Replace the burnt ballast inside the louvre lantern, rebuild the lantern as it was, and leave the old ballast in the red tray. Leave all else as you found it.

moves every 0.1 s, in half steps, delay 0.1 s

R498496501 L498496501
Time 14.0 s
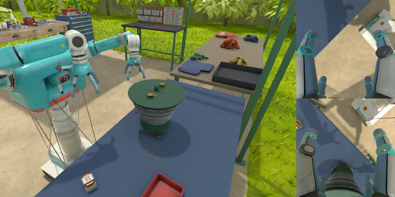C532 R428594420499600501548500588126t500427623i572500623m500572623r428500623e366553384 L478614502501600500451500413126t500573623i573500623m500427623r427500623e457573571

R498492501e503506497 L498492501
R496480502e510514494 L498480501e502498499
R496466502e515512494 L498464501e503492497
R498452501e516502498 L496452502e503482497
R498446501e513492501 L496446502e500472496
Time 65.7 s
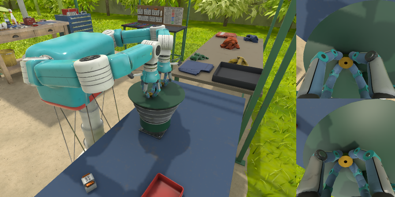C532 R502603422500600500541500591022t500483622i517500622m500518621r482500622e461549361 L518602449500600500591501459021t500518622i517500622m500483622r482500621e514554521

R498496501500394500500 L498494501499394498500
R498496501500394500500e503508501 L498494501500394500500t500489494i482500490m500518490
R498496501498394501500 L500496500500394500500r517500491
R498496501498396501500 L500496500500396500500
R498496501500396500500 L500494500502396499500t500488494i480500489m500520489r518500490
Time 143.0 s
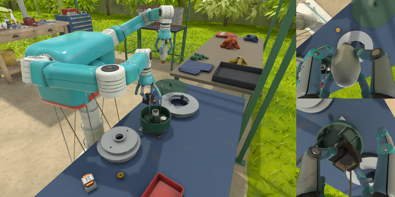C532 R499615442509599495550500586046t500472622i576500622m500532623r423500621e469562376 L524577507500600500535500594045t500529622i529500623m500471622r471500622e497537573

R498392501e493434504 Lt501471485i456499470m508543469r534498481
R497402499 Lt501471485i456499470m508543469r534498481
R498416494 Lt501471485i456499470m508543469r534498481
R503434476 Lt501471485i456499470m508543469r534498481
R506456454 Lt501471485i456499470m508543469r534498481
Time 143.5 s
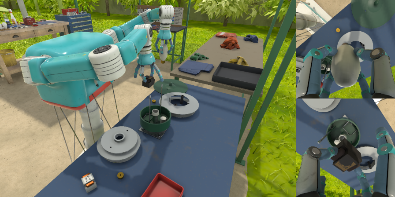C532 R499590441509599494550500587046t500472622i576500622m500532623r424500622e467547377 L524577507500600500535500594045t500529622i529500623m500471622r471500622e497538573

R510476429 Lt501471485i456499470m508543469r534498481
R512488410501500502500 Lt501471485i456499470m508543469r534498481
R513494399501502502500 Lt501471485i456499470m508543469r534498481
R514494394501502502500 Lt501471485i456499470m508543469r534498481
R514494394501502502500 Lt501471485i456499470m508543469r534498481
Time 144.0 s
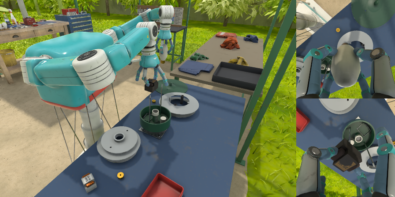C532 R503586418508600495551500586046t500472622i576500622m500532623r424500622e461547362 L524577507500600500535500594045t500529622i529500623m500471622r471500622e497538573

R514494396501502502500e462504443 Lt501471485i456499470m508543469r534498481
R514496396501502504500e462502449 Lt501471485i456499470m508543469r534498481
R514498396e464506455 Lt501471485i456499470m508543469r534498481
R510508398501502502500e465512459 Lt501471485i456499470m508543469r534498481
R509516400501502502500e467514463 Lt501471485i456499470m509543469r534498481
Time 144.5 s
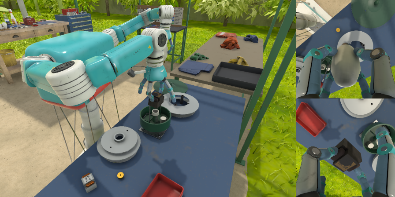C532 R508587389506600497552500585046t500472622i576500622m500532623r424500622e451549347 L524577507500600500535500594045t500529622i529500623m500471622r471500622e497537573

R506530403501502504500e468520466 Lt501471485i456499469m509543468r534498481
R503542406e468528466 Lt501471485i456499469m509543468r534498481
R500552411501502502500e469528470 Lt501471485i456499470m509543469r533498481
R500556416501504502500 Lt501471485i456499470m509543469r533498481
R497562421501504504500 Lt501471485i456499470m509543469r533498481
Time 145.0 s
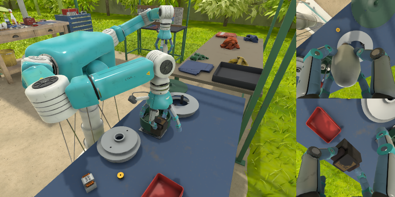C532 R510600363503600498554500584046t500472622i576500622m500532623r424500622e442555337 L524577507500600500535500594045t500529622i529500622m500471622r471500622e497537573

R498562423 Lt501471485i456499469m509543469r533498481
R496566423501502502500 Lt501471485i456499469m509543469r533498481
R496566425501502502500 Lt501471485i456499469m509543469r533498481
R497572434 Lt501471485i456499470m509543469r533498481
R498578442501500502500 Lt501471485i456499470m509543469r533498481
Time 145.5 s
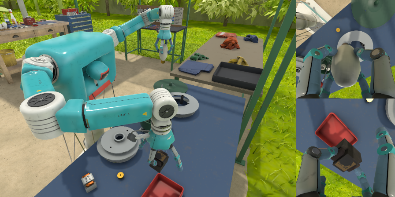C532 R510619342500600500556500583046t500472622i576500622m500532623r424500622e437565333 L524576507500600500535500594045t500529622i529500622m500471622r471500622e497538573

R496582457 Lt501471485i456499469m509543469r533498481
R497580472e502536506 Lt501471485i456499469m509543469r533498481
R497568484e504530507 Lt501471485i456499469m509543469r533498481
R497550492e506522506 Lt501471485i456499470m509543469r533498481
R497526499t500539472m500447450 Lt501471485i456499470m509543469r533498481
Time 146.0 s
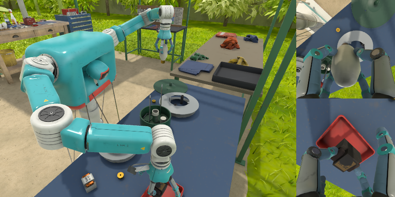C532 R510642333500600500556500583046t500472622i576500622m500532623r424500622e438575334 L524576507500600500535500594045t500529622i529500622m500471622r471500622e497537573

Lt501471485i456499469m509543469r533498481
Lt501471485i456499469m509543469r533498481
R499490503 Lt501471485i456499469m509543469r533498481
Lt501471485i456499470m509543469r533498481
Lt501471485i456499470m509543469r533498481
Lt501471485i456499469m509543469r533498481
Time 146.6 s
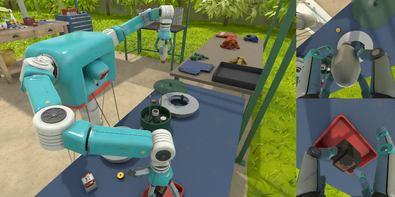C532 R510644332500600500556500583046t500472622i576500622m500532623r424500622e438577335 L524577507500600500535500594045t500529622i529500622m500471622r471500622e497537573

R499492503 Lt501471485i456499469m509543469r533498481
Lt501471485i456499469m509543469r533498481
Lt501471485i456499470m509543469r533498481
Lt501471485i456499470m509543469r533498481
Lt501471485i456499469m509543469r533498481
R503502503499500496500 Lt501471485i456499469m509543469r533498481
R511520507495500491500 Lt501471485i456499469m509543469r533498481
R511534509492500488500 Lt501471485i456499470m509543469r533498481
R504538507492500488500 Lt501471485i456499470m509543469r533498481
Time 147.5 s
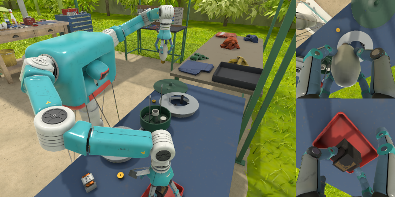C532 R511647333503600498556500583046t500472622i576500622m500532623r424500622e438578335 L524577507500600500535500594045t500529622i529500622m500471622r471500622e497537573

R501532502495500491500 Lt501471485i456499469m509543469r533498481
R498524501496500495500 Lt501471485i456499469m509543469r533498481
R498520501 Lt501471485i456499469m509543469r533498481
R498520501 Lt501471485i456499470m509543469r533498481
R498514501 Lt501471485i456499470m509543469r533498481
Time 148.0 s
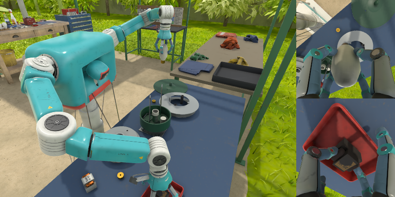C532 R512657334509599494556500583046t500472622i576500622m500532623r424500622e437583336 L524577507500600500535500594045t500529622i529500622m500471622r471500622e497537573

Lt501471485i456499469m509543469r533498481
Lt501471485i456499469m509543469r533498481
Lt501471485i456499470m509543469r533498481
Lt501471485i456499470m509543469r533498481
R498498501t500523489m500464481 Lt501471485i456499469m509543469r533498481
R498496501t500499500m500499500 Lt501471485i456499469m509543469r533498481
